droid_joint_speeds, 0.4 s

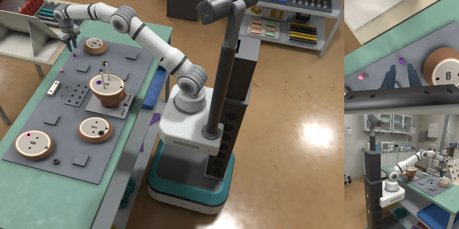R joints 12 54 56 0 70 10, 752 -151 74, 0 0 -100, -38 -93 0, 25. Torso joints 415. Base. Camera -98 1051 1293, 14 -59 -79, -96 -26 3

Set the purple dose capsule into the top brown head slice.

[0.00, 0.08, 0.03, 0.00, -0.10, -0.02, 0.77, 0.000, 0.000, 0.000, 0.000]
